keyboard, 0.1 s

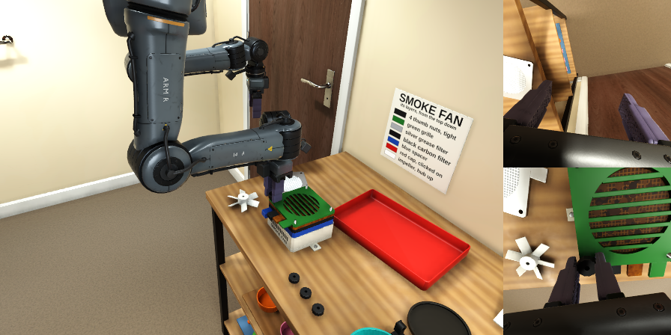R 58 574 760, 0 100 0, 53 0 -85, 25. L 10 491 1160, 0 100 0, -12 0 99, 94. Base. Camera 1482, 0 54 84, 100 0 0

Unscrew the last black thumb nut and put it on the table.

R> q12 z15
